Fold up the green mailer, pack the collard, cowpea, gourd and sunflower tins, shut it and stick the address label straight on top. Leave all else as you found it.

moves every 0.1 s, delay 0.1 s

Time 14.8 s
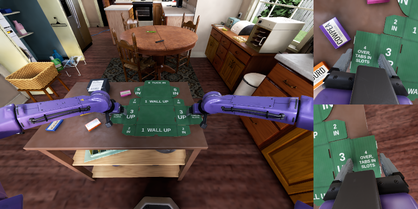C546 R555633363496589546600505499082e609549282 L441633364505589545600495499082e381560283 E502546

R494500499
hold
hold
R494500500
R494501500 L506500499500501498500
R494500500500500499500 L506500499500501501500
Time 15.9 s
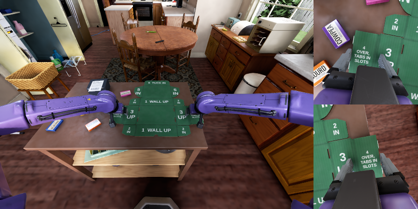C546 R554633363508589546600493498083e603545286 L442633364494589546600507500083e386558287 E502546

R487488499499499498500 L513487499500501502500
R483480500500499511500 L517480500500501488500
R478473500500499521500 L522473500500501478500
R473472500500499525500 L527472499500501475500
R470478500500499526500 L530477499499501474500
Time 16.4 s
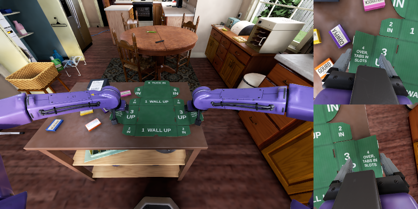C546 R550623363507589546600493498084e602542284 L446623365495588546600506500084e386554287 E502546

R472484500499499525500e520513489 L528483500498501476500
R488491500499500515500e516511491 L512491500498501485500
R508498500498500504500e512507492 L493498500499500496500
R523505500499500495500e508503493 L477505501499500505500
R527507503500500492493e505502496 L473507503501500508493
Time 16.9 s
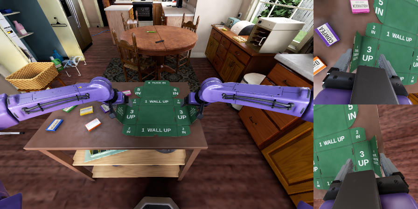C546 R546616362489588545599513499082e608544279 L450616363513588545599486499082e382554282 E502546

R511508517504501494500 L489508517504499506500
R489509534507501497500 L511508534507499503500e520503524
R473509547509501498500 L528508547509499501500
R469509551510500499500 L532509551510499501500
R469507549510500499500e463512531 L532507548510500501500
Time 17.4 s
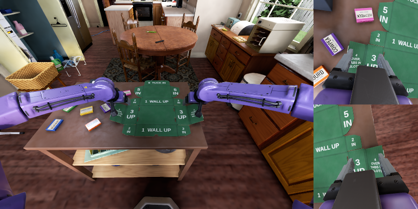C546 R547620373496586551600506499075e602544286 L450619374506586551600494499075e388555288 E502546

R471505543510500500500 L530505542510500501500
R479503530507500500500 L522502530507500500500
R488501517505500500500 L512501517
L504500506502500499500
R498499501
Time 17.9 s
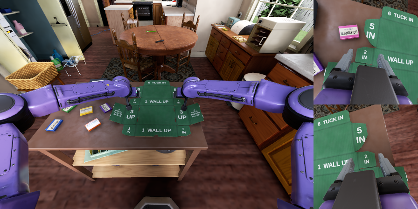C546 R536622389497579561600505499075e588549296 L461622390505580560600495499075e401557298 E502546

L501499500501500500500
hold
hold
R501517500 L500517500e501509503
R501532500 L500532500e502516505
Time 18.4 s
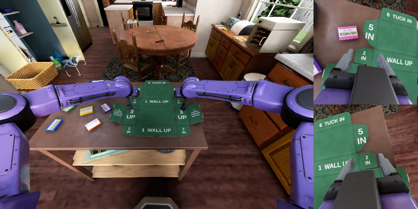C546 R535622390497579562600505499075e588549296 L461622391505579562600495499075e402557299 E502546

R501533500 L500534500
R500520501 L501520501
R500509500 L501509499
R500505498 L501505498
R496503499 L505503499
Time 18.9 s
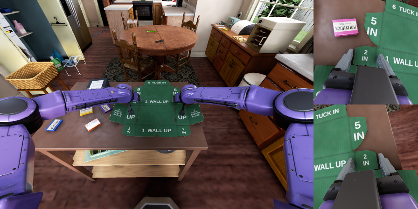C546 R536633390497579562600505499075e587553298 L461633391505579561600495499075e403562301 E502546

R491502500 L508501500
R491501500499500497500 L509500500500500503500
R493500500499500494500 L505499501500500506500
R493498500500500492500 L506497500500500509500
R493498500500499489500 L507497500500501511500
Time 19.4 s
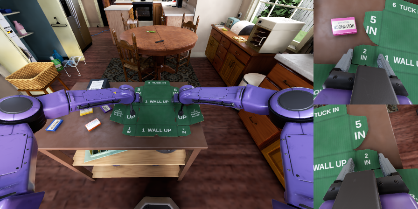C546 R535633390502579562600499498076e582552300 L463633391500579562600501500076e407560303 E502546

R492497500500499486500e478497505 L508496500500501514500e520495507
R490495500499499486500 L509494500500501513500
R487489500499499497500 L512487500500501503500
R484482500500499511500 L515480500500501489500
R479475499500499521500 L520475499499501479500
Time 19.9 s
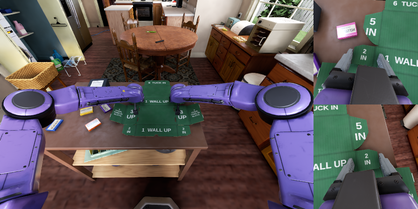C546 R533630390516577561598481498077e575550301 L464630391485577562598518500076e413558305 E502546

R475474499500499524500 L525475498499501476500
R472479499499498525500e521502494 L528479499499501475500e484504494
R472486499499499525460e520508496 L527486499499501475460
R478496499499499524460 L520497499498501476460
R485507500498499522460 L513508500498501478460
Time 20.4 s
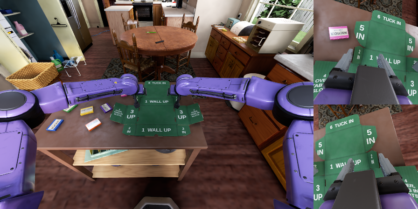C546 R525616391489577563599515499058e585549299 L473615392513577563599484499048e405557303 E502546

R489516501498499520474 L509515502498501480480
R488519501498500518500 L510516502498500483500
R484520502498500513500 L515519502498500488500
R482525502497500507500 L519523502498500493500
R479518502499500504500 L521518502
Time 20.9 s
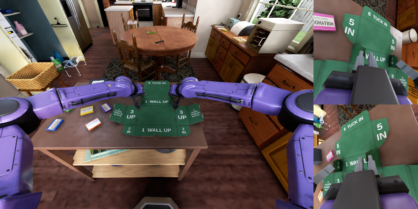C546 R518620390469572562592540499016e589554298 L479620390532572562591460499016e402562301 E502546

R481518498 L519518499
R485521498e489512508 L514521498e511512507
R490522500 L510522500
R495517501 L505517500
R498508500 L502508500
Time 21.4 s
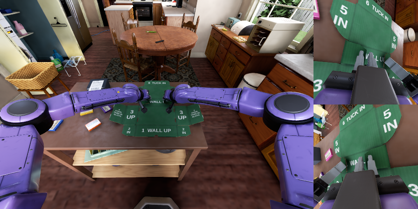C546 R511629390468571562591542499016e584558301 L486628391534571562591458499016e406566304 E502546

hold
hold
hold
R501500500 L499499500
R508486500 L492485500
R518470500 L482470501
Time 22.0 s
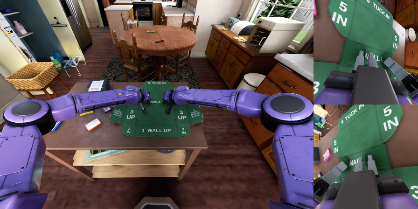C546 R511630390468571562591542499016e584558301 L486629390534571562591458499016e406566303 E502546

R530464500 L470463501
R537468499e530491483 L463468499e473491483
R539471499e530495483 L461471499e473495482
R535471497499499499540e527494482 L465473498499500500540
R524483481495498496540e521490483 L476483481495501504540
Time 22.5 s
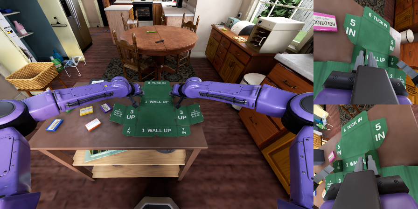C546 R524617390468571562591542499016e594553295 L473616390534571562591458499016e397562298 E502546

R514499461490498492540e515488485 L485499461490502508540
R508511447487497489522e511485486 L492510447487503511520
R506514443486497488500e509486487 L493515443485504512500
R506515442485497488500e507486488 L493516443485504513500
R506516442485497487500e504487490 L493516443485504513500
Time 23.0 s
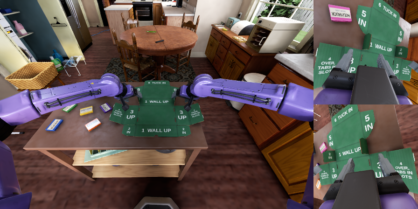C546 R532615371476584549596529497074e603547286 L465615372526584548595470501075e389557290 E502546

R507515442485496487500e502487491 L493514443486503513500
R507515443485496487500e500488493 L493514442485503512500
R506513444485497488500e499488494 L493513444485503512500
R506512449486497489500e498489495 L493513449486503511500
R504509463490498492500e497492497 L495509464491502508500
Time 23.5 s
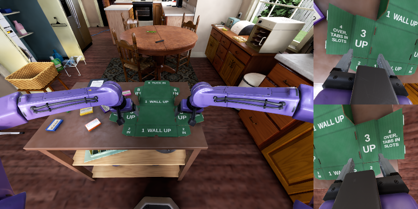C546 R534621348489595530599512498074e603542283 L462621349512595529599487500075e387553287 E502546

R503506480 L497506479495501505500
R501503492497500498500
hold
hold
L500500500499500500500
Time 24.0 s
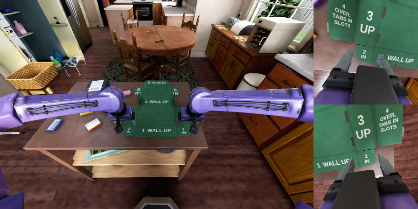C546 R535623338495598521600505499074e603540282 L461623339505598521600495499075e387552286 E502546

hold
hold
R499518499 L500518499
R499532498 L500533498
R500533498 L500533498
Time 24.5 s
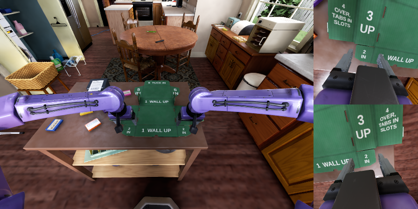C546 R535624338495598521600505499074e602540283 L461624339506598521600495499075e387552286 E502546

R500519500e500509506 L500519499
R500509500 L500508499
R499505499 L501505499
R495504499 L505504500
R491502500 L509502501
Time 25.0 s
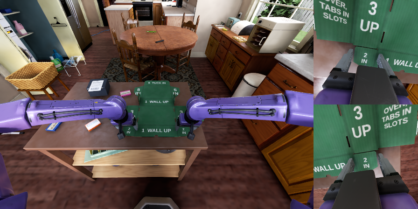C546 R535634338496598521600505499075e601544286 L461634338505598521600495499075e388555289 E502546

R491501500500500498500 L508500500500500503500
R494499501500500495500 L505499501500500506500e512496509
R494498501500500492500 L506497500500500508500
R493498500500500489500 L506497500500500510500
R493497500500500486500 L507496500501501513500
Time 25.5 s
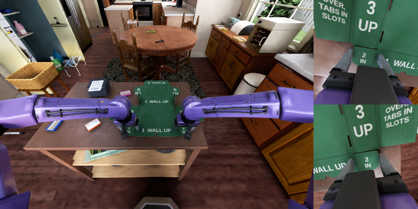C546 R534634338505598521600495499075e594540289 L462634339496598521600505500076e395552293 E502546

R491495500500500487500 L509494500500501513500
R488489500500500498500e489494502 L512488500500501502500
R484481500500500511500e516502493 L516481500500500489500
R479475500500500521500 L521475500500500479500
R474474500501500525500 L525474499500500475500
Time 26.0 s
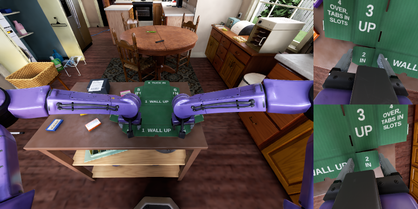C546 R532628338513597520599487499076e591537289 L464628339488597521599512499077e398547293 E502546

R471479500500500526500 L528479499499500474500e475515487
R471485500500500527460 L528485500499500473460e476519488
R478496500499500525460 L521496500499500475460e477524489
R485506500499500523460 L515507500499500477460
R488514500498500521500 L511514500498500480479
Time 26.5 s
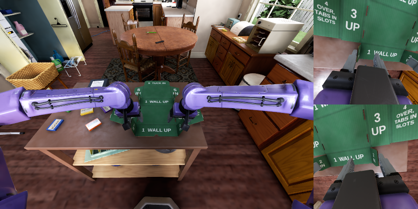C546 R523617339483596522598517500075e601540285 L473617340518596522598482498037e390551290 E502546

R486510503500500519500 L512511503499499481500
R483507500500500513463 L516508500500499486500
R480510498e497510509 L520511498500500492500
R479516500500500503500 L521516499
R481521501 L519521501
